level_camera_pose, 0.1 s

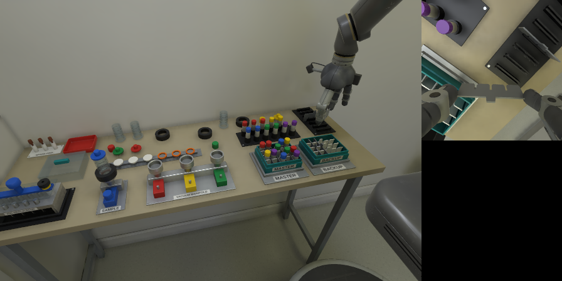R 399 449 713, 1 100 2, 67 -2 74, 82, tips 0 -55 176, 30 105 171, 0 50 178, -30 103 172. Base. Camera 554, -2 62 78, 100 4 0
R600612428501600502567498574082t500500500i500500500m500500500r500500500 B500500500

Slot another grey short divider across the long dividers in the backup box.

R598612419501600501540499592067t500506500i500495503m500492499r500497501
